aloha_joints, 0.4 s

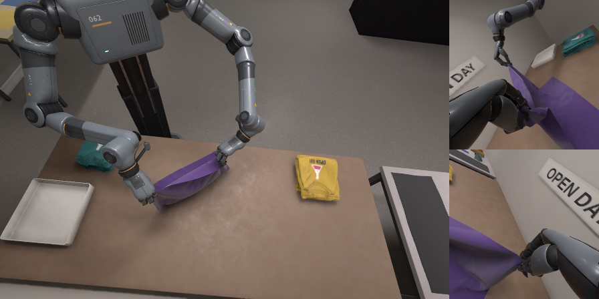R joints 19 33 -37 103 13 -67 42, 589 -149 290, 0 0 -100, 99 10 0, 0, tips 16 44 124, 24 53 126, 6 50 126, -13 48 121. L joints 35 53 -51 79 117 -52 -84, 554 184 227, 9 -24 -97, -9 97 -25, 0, tips 16 -45 120, 25 -59 124, 6 -58 123, -13 -54 121. Torso joints 935. Base. Camera 908 -82 1085, -39 30 -87, 50 86 7
[0.614, 0.923, -0.887, 1.385, 2.045, -0.899, -1.466, 0.00, 0.016, -0.045, 0.120, 0.025, -0.059, 0.124, 0.006, -0.058, 0.123, -0.013, -0.054, 0.121, 0.328, 0.572, -0.653, 1.793, 0.235, -1.169, 0.728, 0.00, 0.016, 0.044, 0.124, 0.024, 0.053, 0.126, 0.006, 0.050, 0.126, -0.013, 0.048, 0.121, 0.935, 0.000, 0.000, 0.000]

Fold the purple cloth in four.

[0.612, 0.926, -0.884, 1.389, 2.049, -0.904, -1.469, 0.00, 0.020, -0.062, 0.112, 0.024, -0.044, 0.118, 0.006, -0.052, 0.121, -0.013, -0.054, 0.121, 0.327, 0.573, -0.653, 1.795, 0.234, -1.169, 0.729, 0.00, 0.021, 0.074, 0.109, 0.022, 0.034, 0.117, 0.006, 0.039, 0.120, -0.013, 0.048, 0.121, 0.935, 0.000, 0.000, 0.000]
